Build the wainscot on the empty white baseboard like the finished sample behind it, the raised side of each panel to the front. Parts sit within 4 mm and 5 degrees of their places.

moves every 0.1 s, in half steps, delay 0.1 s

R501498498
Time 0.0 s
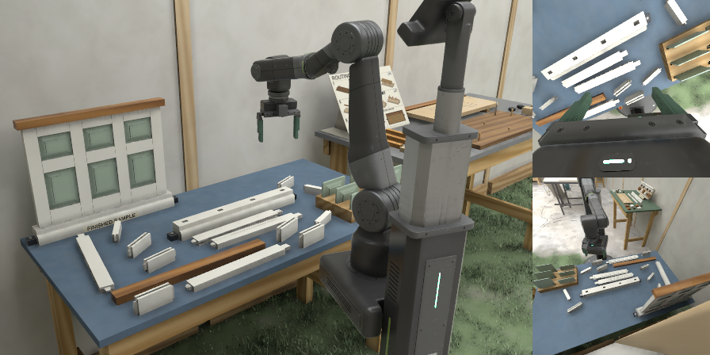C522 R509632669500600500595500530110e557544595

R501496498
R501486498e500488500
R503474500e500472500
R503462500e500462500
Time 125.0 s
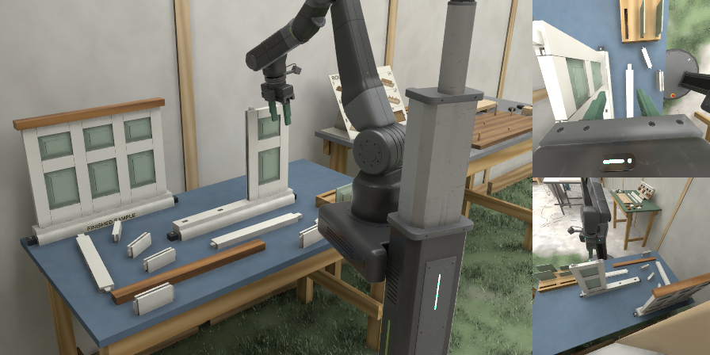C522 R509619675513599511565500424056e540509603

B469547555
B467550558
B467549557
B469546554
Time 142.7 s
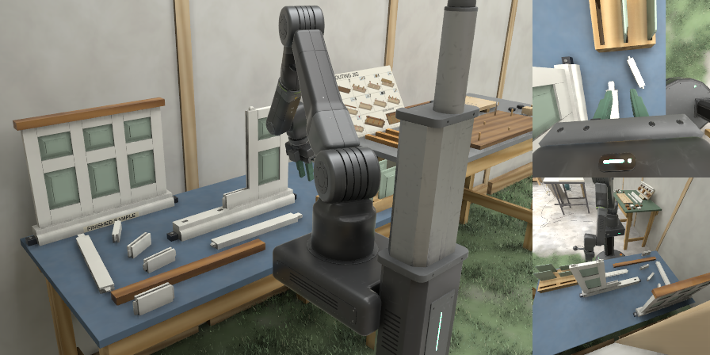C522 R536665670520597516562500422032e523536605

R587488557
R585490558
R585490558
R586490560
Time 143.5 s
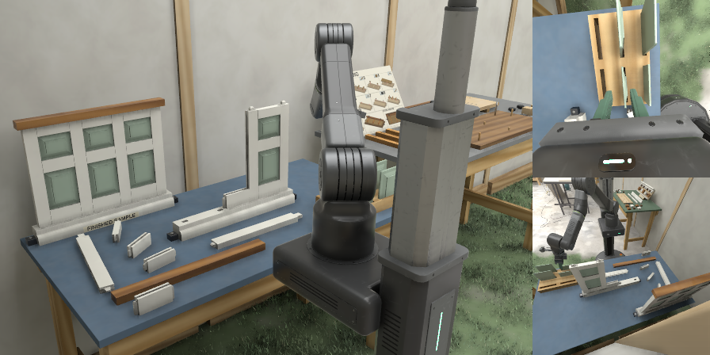C522 R575661697520597516562500422032e546548617

R582496558
R580496555
R571498548
R557502539
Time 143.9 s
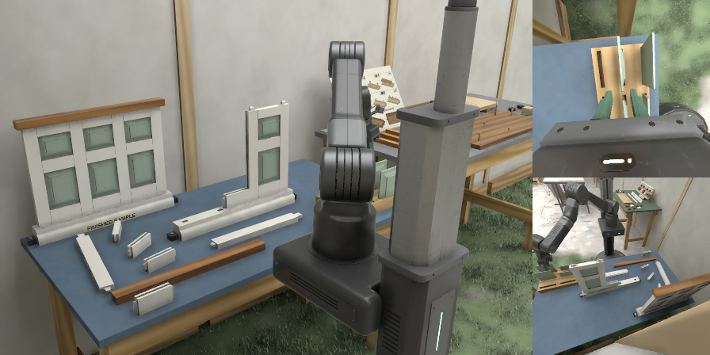C522 R593661711520597516562500422032e556561623

R540506526
R523510516
R512508507
hold
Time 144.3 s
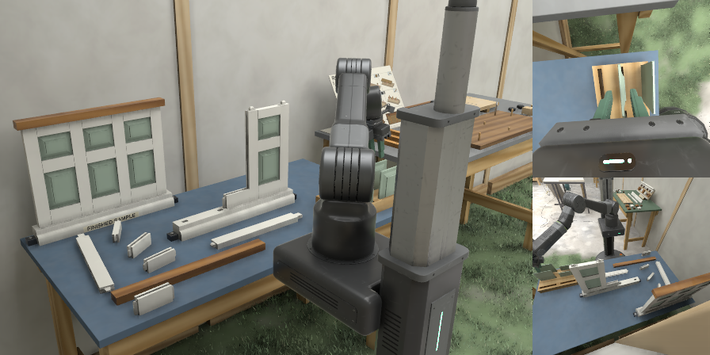C522 R603663717520597516562500422032e561572627

R501498497
hold
hold
R499512498
R501526497
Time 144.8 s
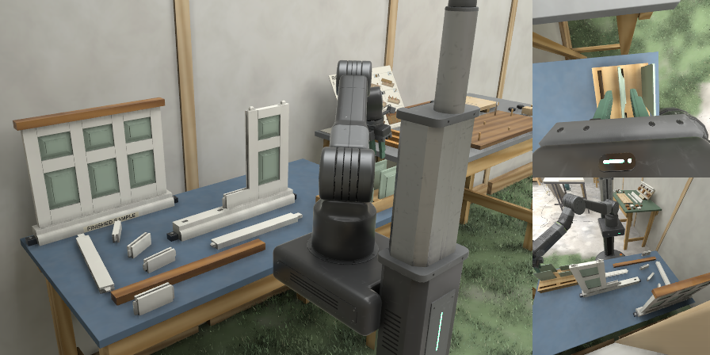C522 R603663718520597516562500422032e561573627

R499544496
R499554496
R499558496
R501550497
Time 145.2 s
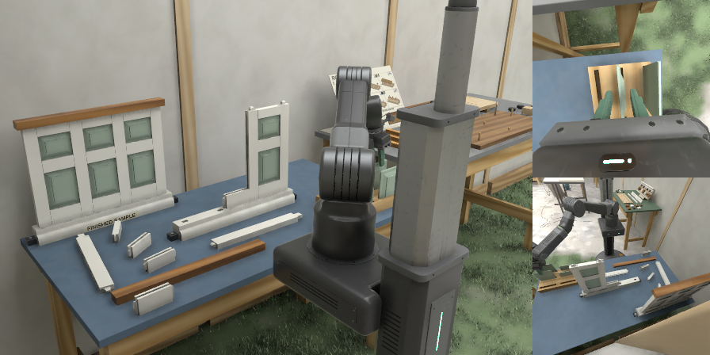C522 R603673718520597516562500422032e561579629

R499536496
R499522496
R501510497
hold
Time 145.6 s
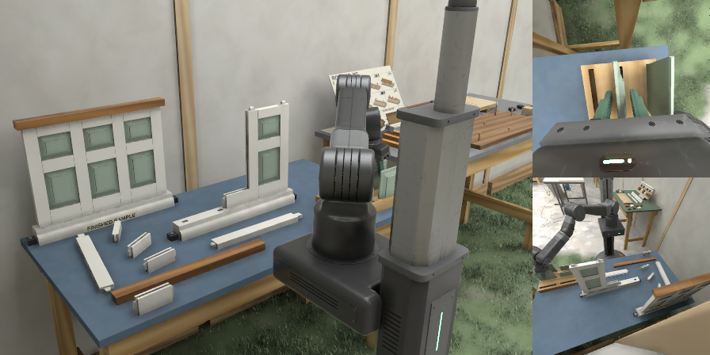C522 R603682717520597516562500422032e562584630

hold
R499496496500502500468
hold
hold
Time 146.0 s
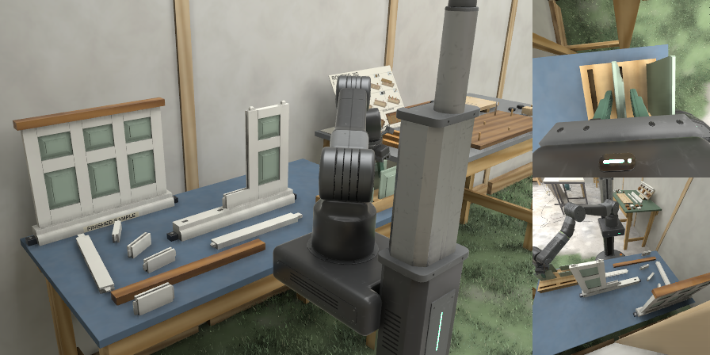C522 R604682717520597516562500421032e562585630

R499498498
hold
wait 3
R501484497
R501472497
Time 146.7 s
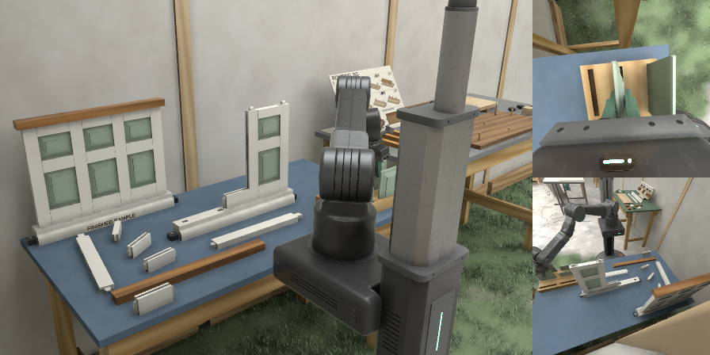C522 R603682717520597516562500421013e562585630

R501462497
R499460496
R499450498
R498440497
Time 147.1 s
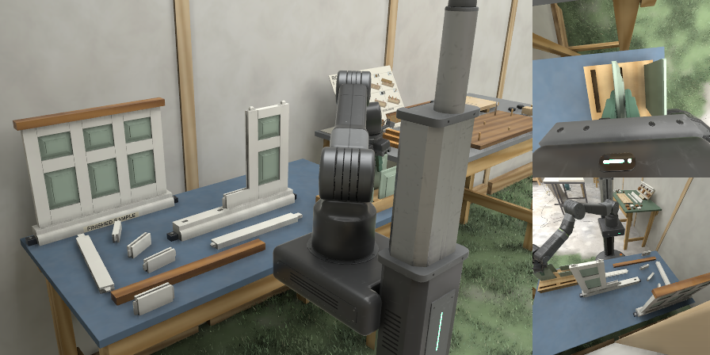C522 R604675717520597516562500421013e561580629

R494424494
R487406492
R476396485
R467396479
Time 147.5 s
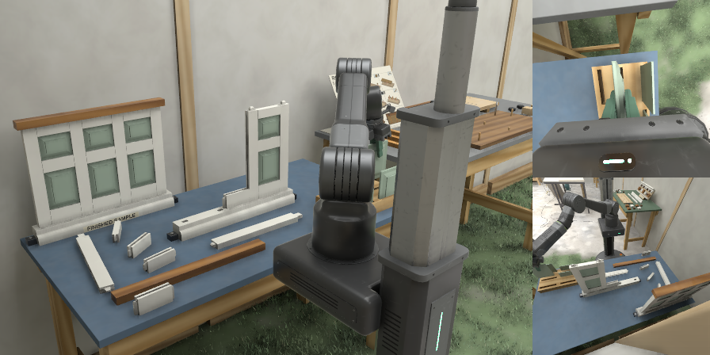C522 R602659717520597516562500421013e560569626

R455400472
R445406469
R437414463
R432420459
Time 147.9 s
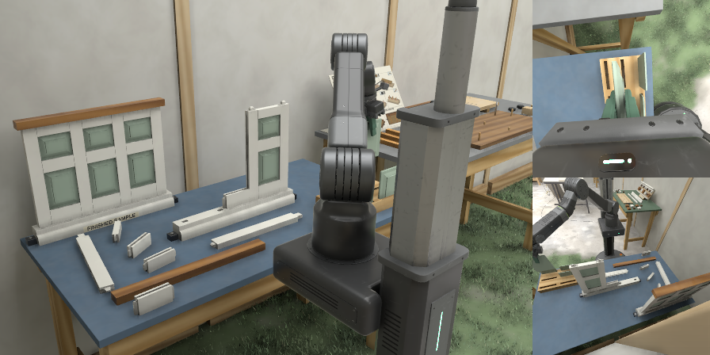C522 R593638712520597516562500421013e554552618

R425426457
R419432455
R417440455
R414444452
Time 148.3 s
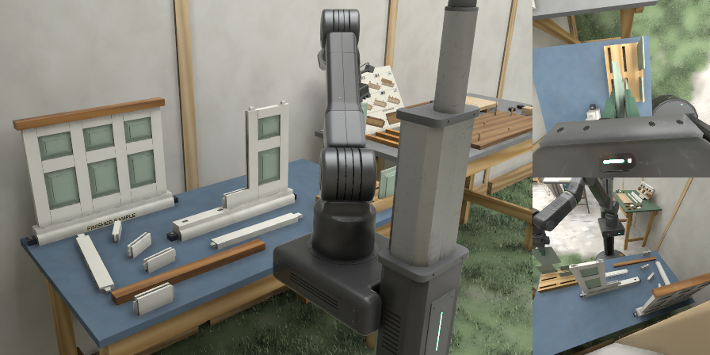C522 R576622703520597516562500421013e546536607

R413450450
R410452449500498500500
R409456451
R408460449
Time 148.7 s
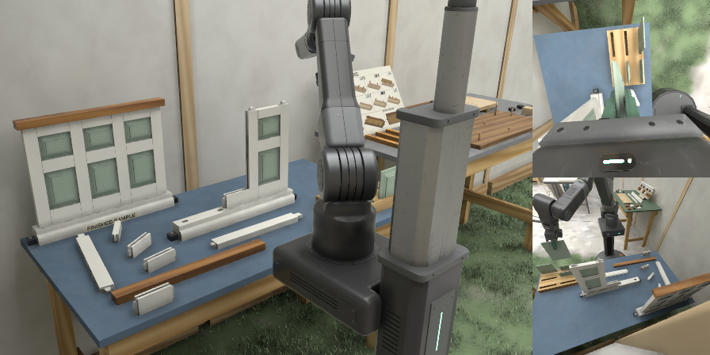C522 R557611693520596516562500422013e537525596

R408462449
R408462449
R406462450
R405462453
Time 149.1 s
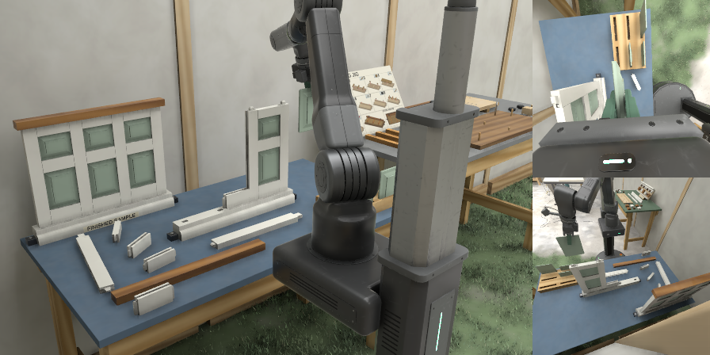C522 R536603682521596516562500422013e529517585

R404464454
R404464454
R403464457
R402464462
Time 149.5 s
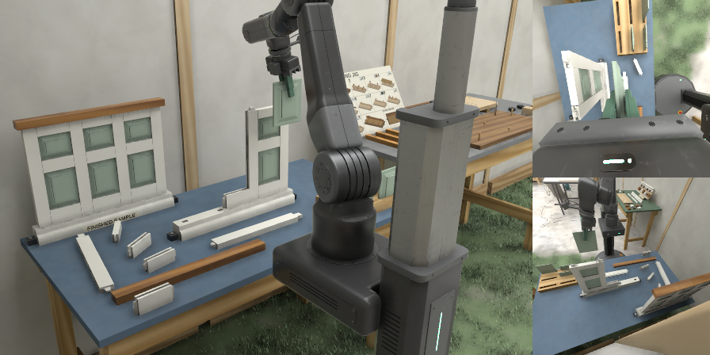C522 R515595672521596516562500422013e522513576

R402466469
R408468478
R421474490
R438482501
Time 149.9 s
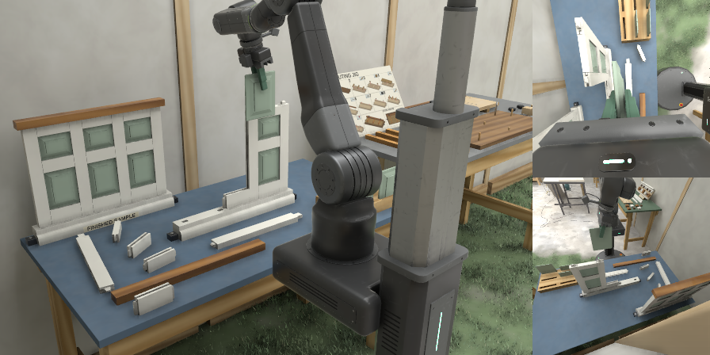C522 R494588666521596516562500422013e515513572

R460492508
R478494510
R492496506
hold
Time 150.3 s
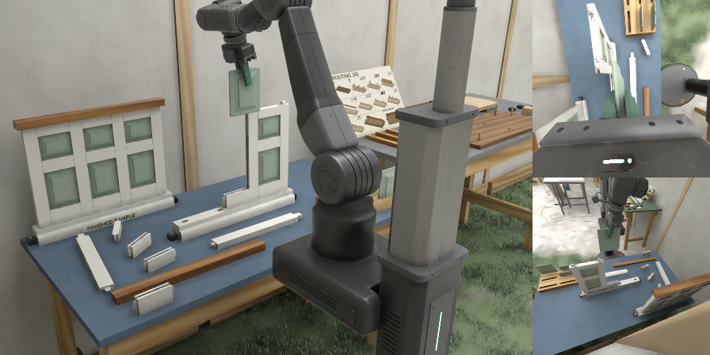C522 R483586667520597516562500422013e510516574

hold
hold
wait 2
R503500498
hold
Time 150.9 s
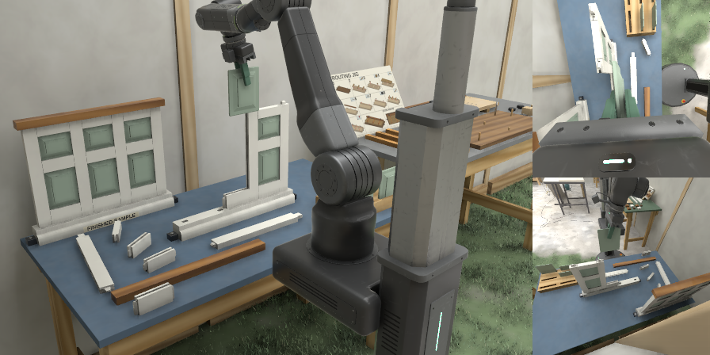C522 R483585667520597516562500422013e510517575

hold
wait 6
R490498509
R480498523
R472502533
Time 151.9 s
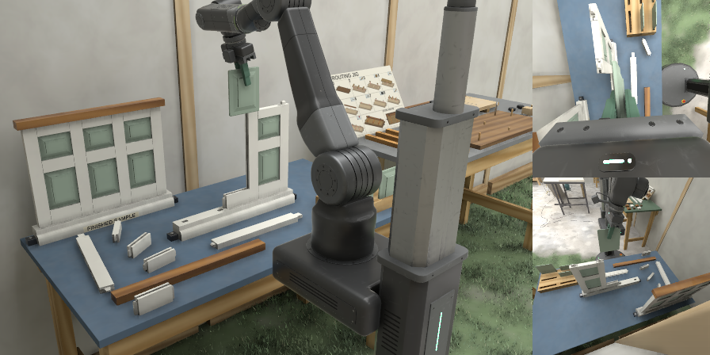C522 R483585668520597516562500422013e509517576

R470502535
R472500531
R480500523
R487500513
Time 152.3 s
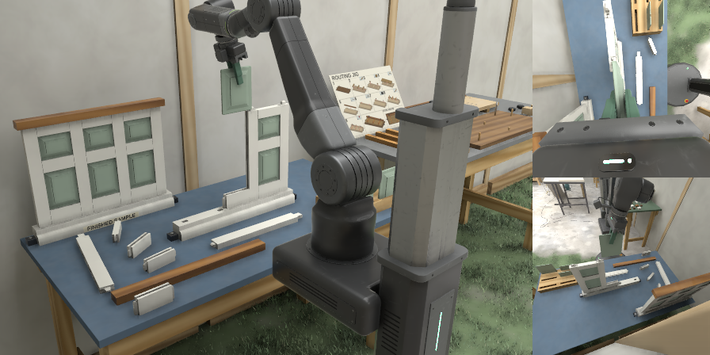C522 R476586676520597516562500422013e503524583

R494500506
R498502501
R502506499
R501510497
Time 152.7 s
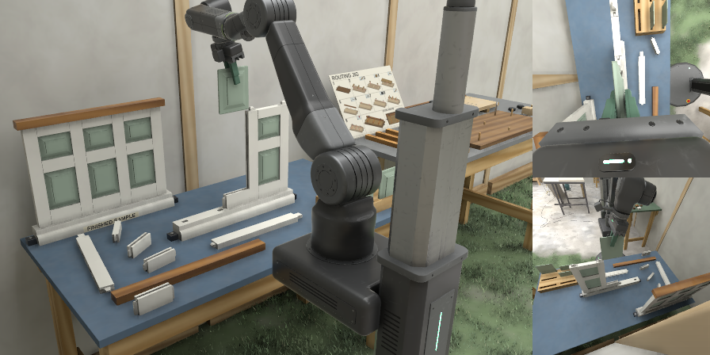C522 R474587678520597516562500422013e502527585

R501512497
R501514497
R502518499
R502532499
